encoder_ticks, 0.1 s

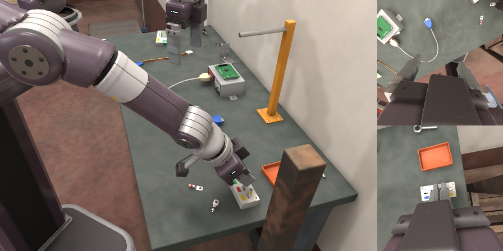R joints -31 68 41 23 36 15 -47, 591 165 57, 41 42 -81, 72 -70 0, 7. L joints 21 12 21 116 0 31 -21, 360 304 254, 0 0 -100, 0 -100 0, 94. Torso joints 800. Camera 703 -313 606, -37 67 -64, 88 48 0
1700,2825,2514,2312,2454,2221,1511,7,2287,2188,2284,3366,2049,2403,1809,94,800

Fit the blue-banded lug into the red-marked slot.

1701,2837,2510,2304,2457,2220,1507,0,2287,2188,2284,3366,2049,2403,1809,94,800
